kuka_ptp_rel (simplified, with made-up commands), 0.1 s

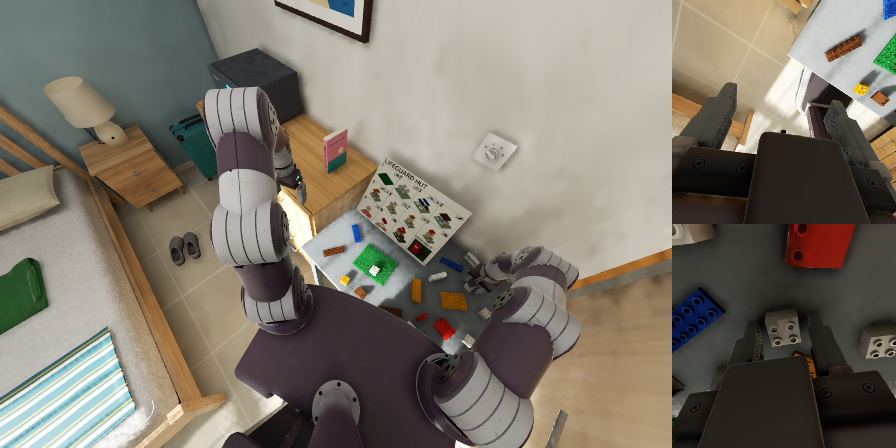R joints 21 81 15 56 0 28 9, 496 -351 23, -1 1 -100, -49 -87 0, 49. L joints 32 17 29 93 0 40 -32, 390 394 325, 0 0 -100, 0 -100 0, 94. Torso joints 816. Base. Camera 6 30 937, 48 23 -85, 43 -90 0

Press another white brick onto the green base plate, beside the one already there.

R: PTP_REL {A1 0.02, A2 0.21, A3 -0.04, A4 -0.18, A5 0.00, A6 0.01, A7 -0.02}
